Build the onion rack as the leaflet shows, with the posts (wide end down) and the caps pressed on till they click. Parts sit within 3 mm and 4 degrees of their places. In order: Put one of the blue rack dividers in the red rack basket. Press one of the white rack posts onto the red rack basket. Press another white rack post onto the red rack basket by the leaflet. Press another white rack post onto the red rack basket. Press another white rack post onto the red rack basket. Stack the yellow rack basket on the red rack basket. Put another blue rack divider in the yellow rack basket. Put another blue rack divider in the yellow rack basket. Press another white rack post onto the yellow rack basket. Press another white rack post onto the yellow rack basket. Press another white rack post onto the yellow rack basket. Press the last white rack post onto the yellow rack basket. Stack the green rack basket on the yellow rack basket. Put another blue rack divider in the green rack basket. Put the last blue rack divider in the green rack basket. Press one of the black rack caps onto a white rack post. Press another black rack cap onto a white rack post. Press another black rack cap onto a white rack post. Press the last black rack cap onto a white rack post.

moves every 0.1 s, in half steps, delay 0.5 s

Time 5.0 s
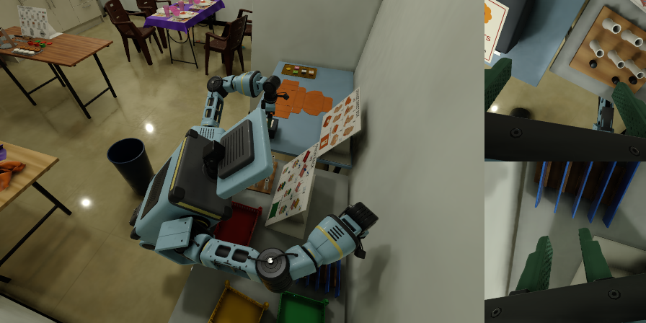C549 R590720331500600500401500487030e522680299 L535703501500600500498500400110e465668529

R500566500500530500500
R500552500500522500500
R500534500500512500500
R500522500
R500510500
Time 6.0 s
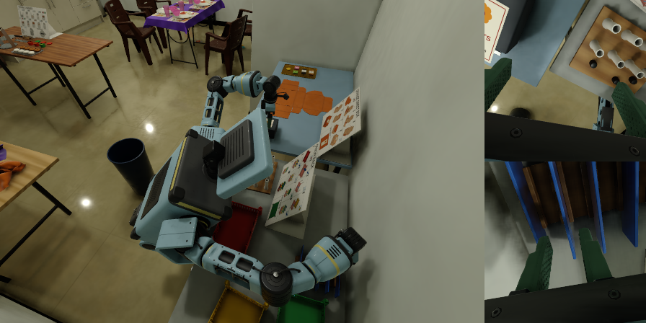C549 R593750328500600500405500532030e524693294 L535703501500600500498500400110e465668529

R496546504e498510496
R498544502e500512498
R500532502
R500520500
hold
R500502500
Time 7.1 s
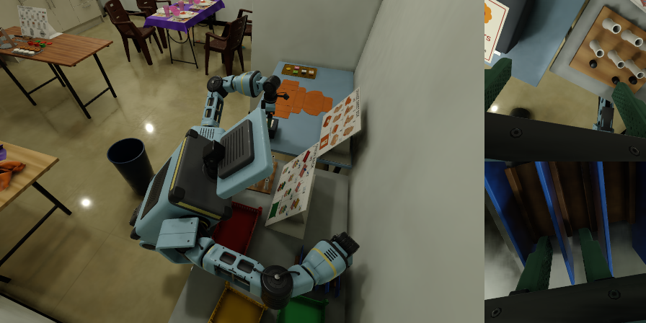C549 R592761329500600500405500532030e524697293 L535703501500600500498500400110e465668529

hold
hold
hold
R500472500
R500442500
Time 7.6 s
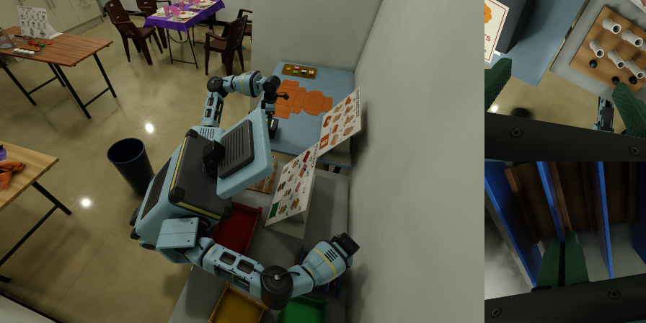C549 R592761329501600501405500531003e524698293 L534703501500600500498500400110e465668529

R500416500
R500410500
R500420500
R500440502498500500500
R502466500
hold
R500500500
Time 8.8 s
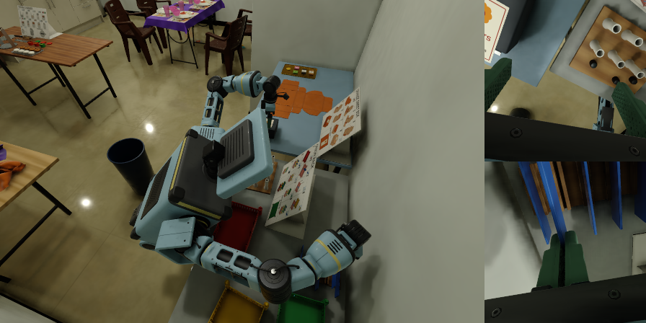C549 R592737329501600500405501532003e523687294 L535703501500600500498500400110e465668529

R500476500e498488500 L498476500e494470496
R500466500500500498500e498480502 L498466500e492458496
R498458500e496474504 L498460500e492452494
R500450500e498470506 L500450500e494448492
R500448500e498468510 L500448500500500498500e494448492
R500454500e498466508 L500454500e494452494
R500464500e498468506 L500464500e496458496
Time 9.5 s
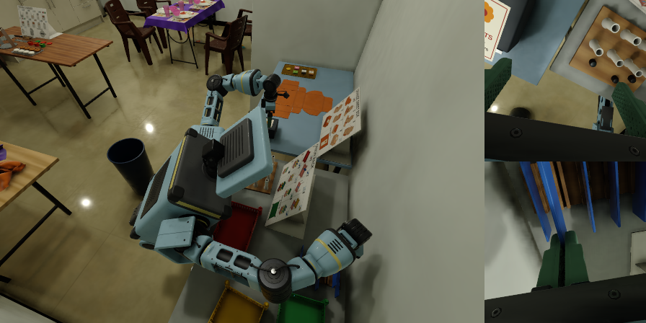C549 R592733329501600500405501532003e523685295 L534699501500600500498500400110e464663528

R502462500e498468506 L500464500e498458496
R500460500e498468508 L500460500e498456496
R500460500e498466506 L500460500e498456496
R500460500e498464506 L500458500e498454496
R500458500e498462508 L500458500e498452494
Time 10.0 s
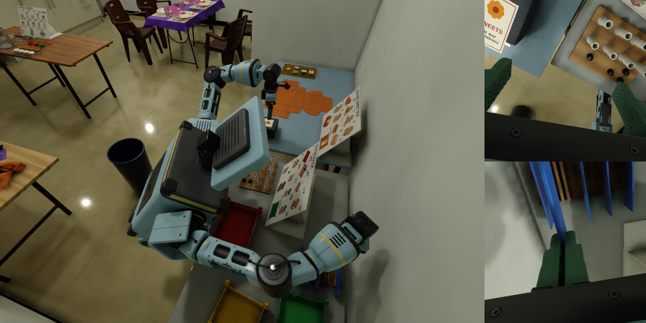C549 R592720329502600500405501532003e522676297 L534686501501600500497500400110e463649526

R500456500e498462508 L500456500e498454494
R500460500e498466506 L500460502e498458496
R500460500e498464506 L500460500e498458496
R500460500e498464508 L500460500e498456496
R500458500e498462508 L500458500e496454496
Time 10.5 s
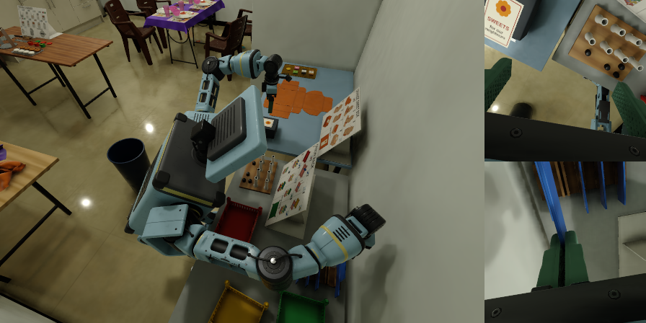C549 R592709329502600500405501532003e521666299 L534675501501600500497500400110e462637525

R500458500e496460508 L500458500e496454496
R500460500e496462510 L500460500e498454496
R500460500e496462510 L500460500e498454496
R500464500e496464512 L500464500e498454496
R500474500e496468512 L500472500e498456498
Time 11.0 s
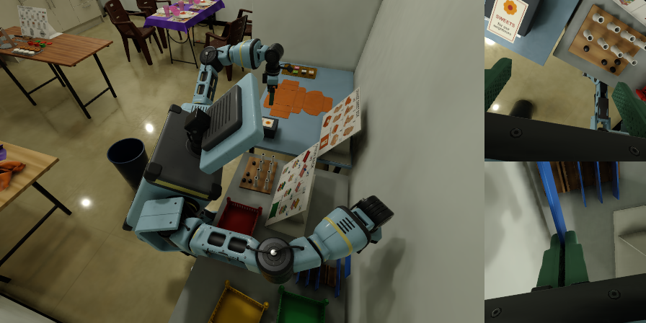C549 R592698329502600500405501532003e521656301 L534664501501600500497500400110e461625524

R500488500e498480512 L502484500500500502500e500466498
R502500502 L504496500
R500506500500500502500
hold
R500492500
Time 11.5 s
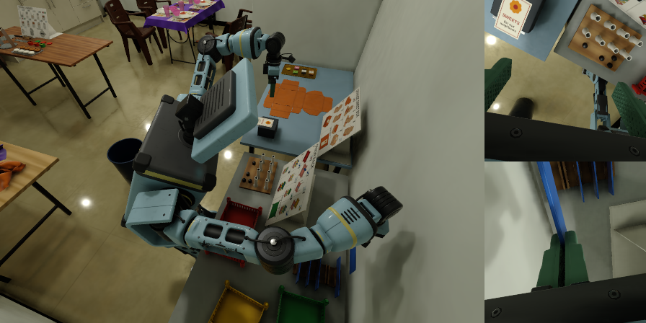C549 R592687328501600500405501532003e519646304 L534654501501600500497500400110e460612523

hold
hold
L500500500 B498502501
B494506502
B490512504
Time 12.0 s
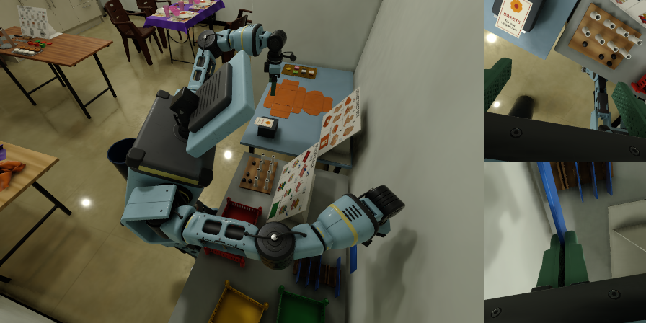C549 R592687329501600500405500531003e520646305 L535653501499600500497500400110e461610523

B487517506
B483521508
B480525510
B477529511
B474532512
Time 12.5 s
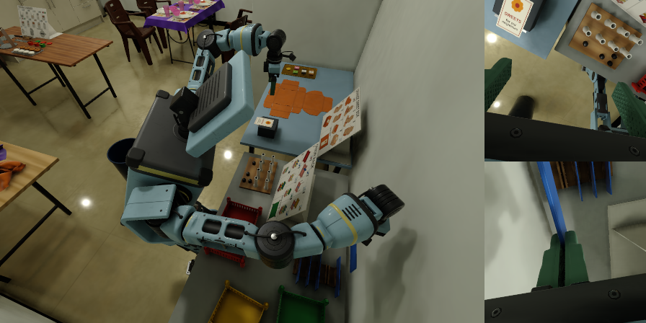C549 R591687330500600500405500531003e518646308 L533653503499600501498501400110e458610526

B472534512
B471535513
B471536514
B471536514
B471536513
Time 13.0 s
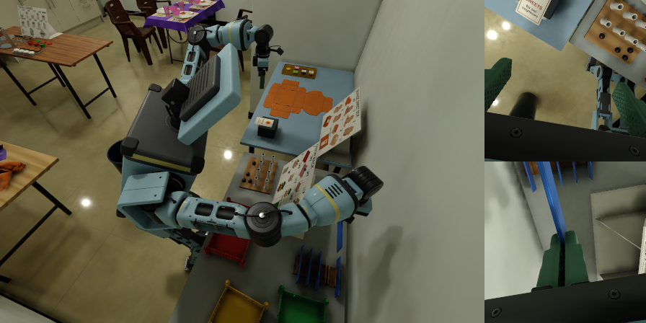C549 R583687350501600500404500528003e510646326 L519653520499600500501500400110e442610541

B471534513
B473533513
B475530512
B478527510
B481524509
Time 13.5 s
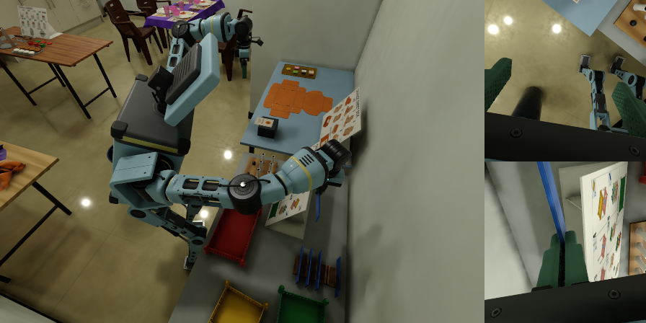C549 R569687378501600500403501523003e497646350 L496653544500600500506500400110e418611561

B484520507
B488515505
B492510504
R503502496 B496505502
hold
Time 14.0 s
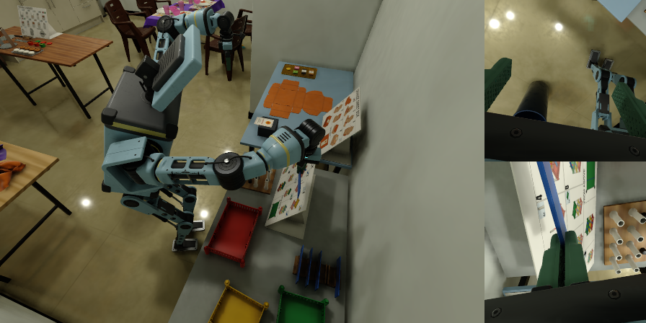C549 R556686401501600500402501518003e486646369 L476653564500600500511500401110e398611577

hold
hold
hold
R496502499500498500500
R481514491500490500500
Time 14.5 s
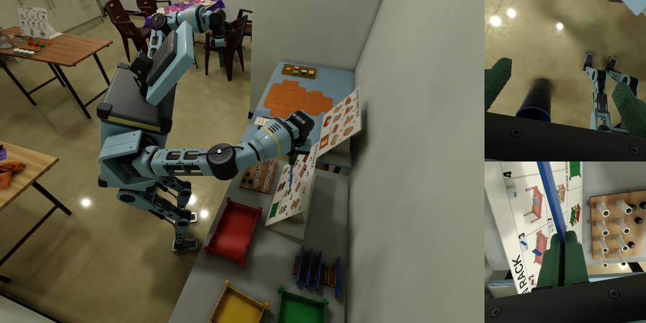C549 R551686409501600500401501517003e483646375 L468653571500600500512500401110e392611581

R463528480500480500500
R446538470500470500500
R438544466500466502500
R434546468498464502500
R434546468498464502500
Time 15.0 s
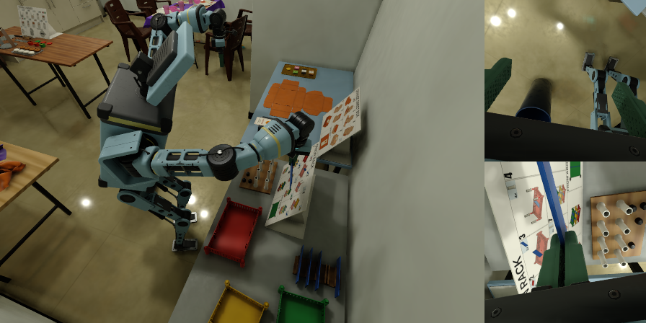C549 R550687408501600500401501515003e482646371 L469653571500600500512500401110e393610581

R436546466500464502500
R434548466500464502500
R434548466498464500500
R434548466498464500500
R434546468500464502500
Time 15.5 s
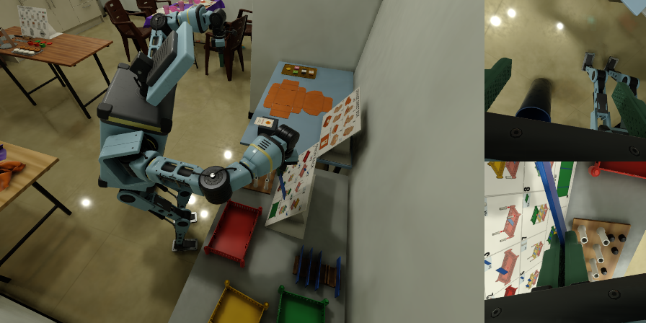C549 R535698400501600499401501486003e475653349 L469653570500600500512500401110e393611581

R436546468500464502500
R436546466498464500500
R436546466498466500500e450508456
R434546466500466500500
R436546466500464500500
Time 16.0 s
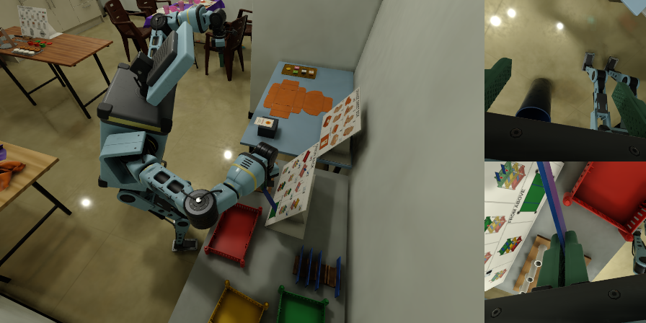C549 R517712390502600498411501453003e464659333 L469653570500600500512500401110e393611581

R434548466498464500500
R436546468498464500500
R436550468500464500500
R442550469500466500500
R455546477500472500500
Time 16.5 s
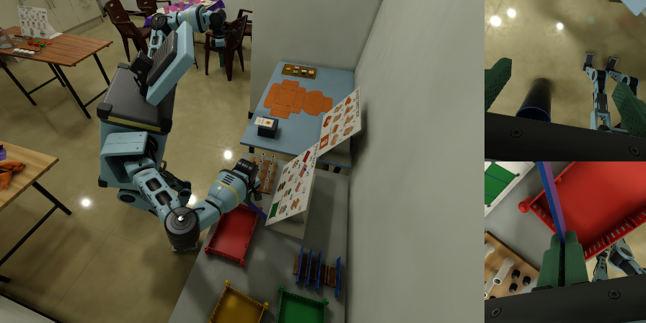C549 R500724381503600498432501427003e450662321 L469653570500600500512500401110e393610581

R470538485500478500500
R485530494
R494520497
R498510500498500498500
hold
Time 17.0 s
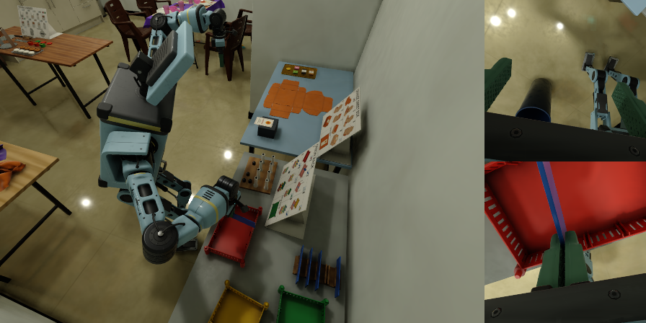C549 R483738372504600498460500409003e436665313 L469653570500600500512500401110e393610581

R500500500500500500500
hold
hold
R500500500
R500504498
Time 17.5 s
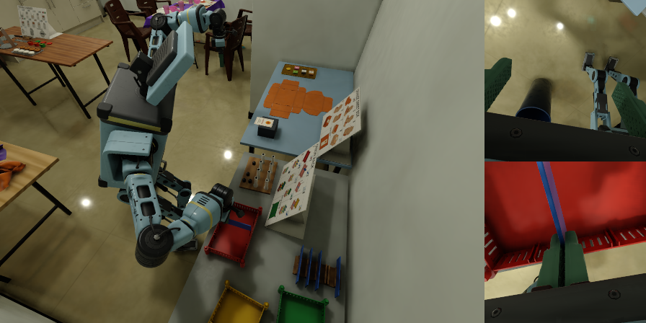C549 R480744371505600498466500406003e435666312 L469653570500600500512500401110e393610581

R500510498
R502512498500498500500
R502512498
R502510498
R500510500
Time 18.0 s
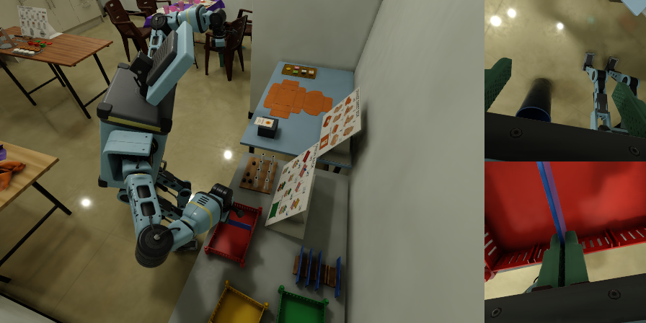C549 R481744370505600498466500406003e435666312 L469653570500600500512500401110e393610581

R496506501
R493504503502500502500
R496504501501500504500
R500508500503500505500
R500510500503500505500
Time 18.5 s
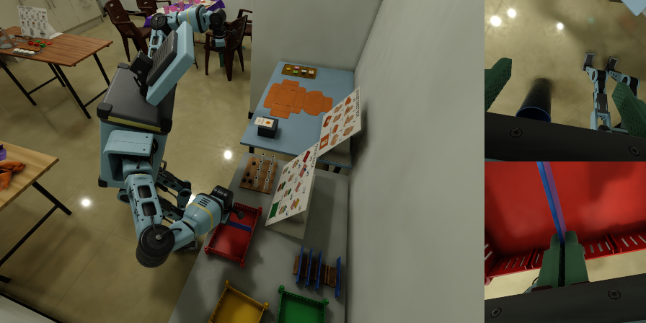C549 R481747370505600498467500406003e435667313 L469653570500600500512500401110e393610581

R502510500501500504500
R502510500499500504500
R502510498
R500512498
R500512500502500500500
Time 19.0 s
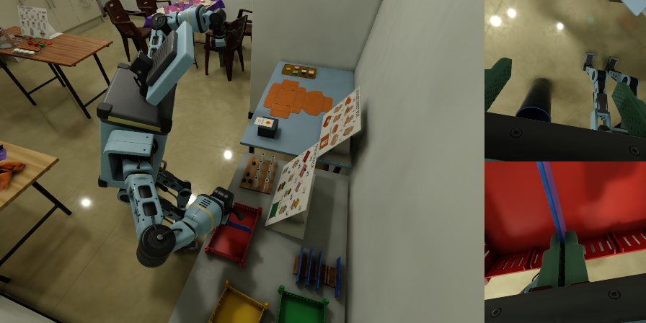C549 R480749370502600500467501406003e436667313 L469653570500600500512500401110e393610581

R500512500
R500510500500500500500
R500510500
R500512500
R500512500
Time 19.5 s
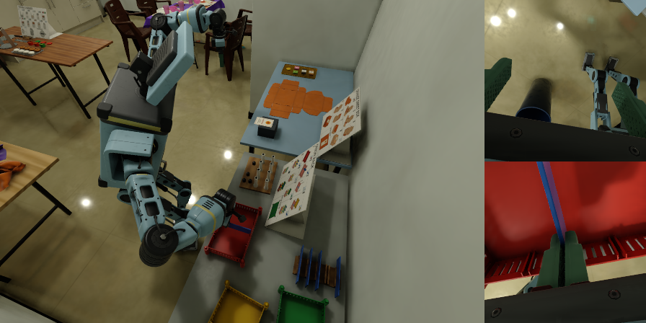C549 R481752370500600501467500406003e437669314 L469653570500600500512500401110e393610581

R500510500e508496503
R500510500
R500510500
R498512500
R500512500
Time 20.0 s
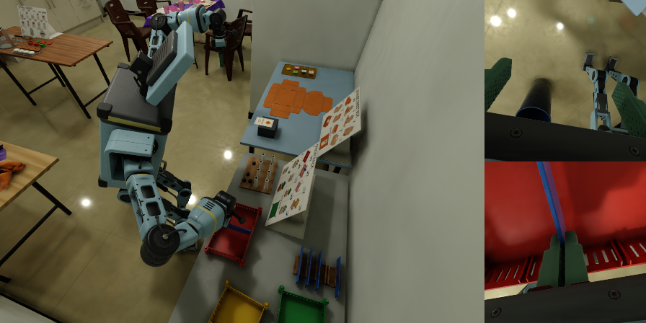C549 R481755370499600501467500406003e438670314 L469653570500600500512500401110e393610581

R500510500
hold
R500502500
hold
hold
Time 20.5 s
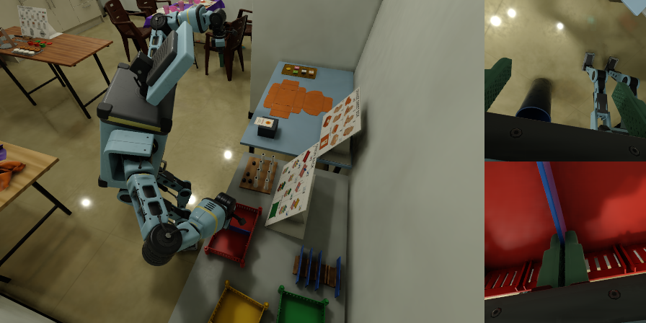C549 R480758370499600501467500406003e439670315 L469653570500600500512500401110e393610581

hold
R500500500500500500519
hold
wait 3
R502478500
R502448502500498500514
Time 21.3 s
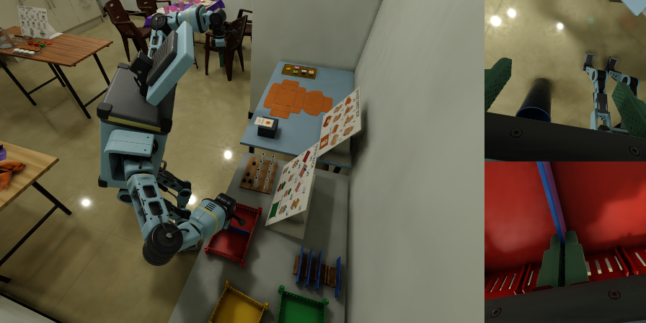C549 R480759370500600500467500406013e439670315 L469653570500600500512500401110e393610581

R517436525500490500500
R534442558500482500516
R548460582500476500500
R553476591500476500500
R553486593500476500500e589504566
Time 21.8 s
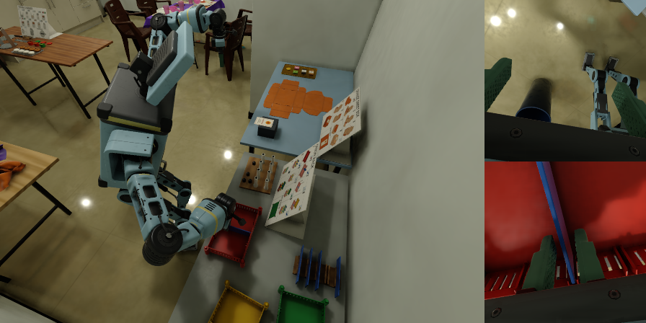C549 R481756370500600501467500406022e438668314 L469653570500600500512500401110e393610581

R553490593500476500500
R555490591498476500500
R555488593500476500500
R553490593500476498500
R553490593500476498500
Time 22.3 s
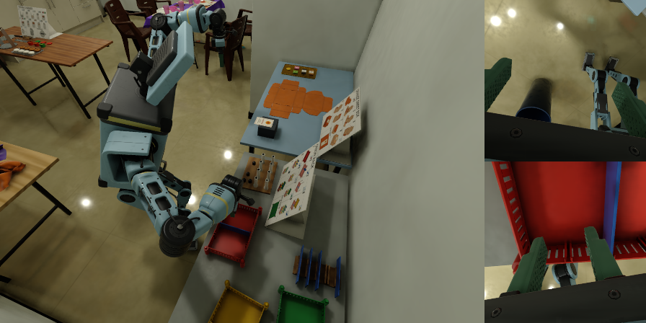C549 R491744389500600501485501401042e456669326 L469653571500600500512500401110e393611581

R555490593500476498500
R553492593500476500500
R545502580500478500500
R535512560500484498500
R521518534500490498500
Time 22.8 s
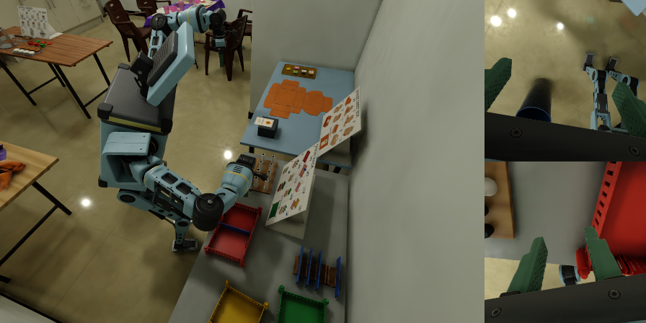C549 R505741414500600500508500400042e474670349 L469653570500600500512500401110e393611581

R508518513
R502514502
hold
hold
R500518498
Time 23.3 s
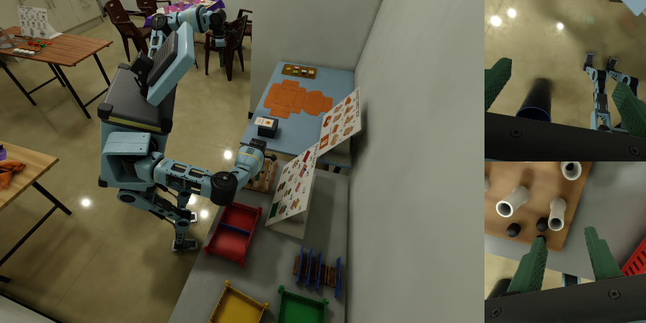C549 R517741435500600499527499404042e482672369 L469653571500600500512500401110e393611581

R500536498502500498500
R498548498
R500548498
R500538500
R500522500e499504506
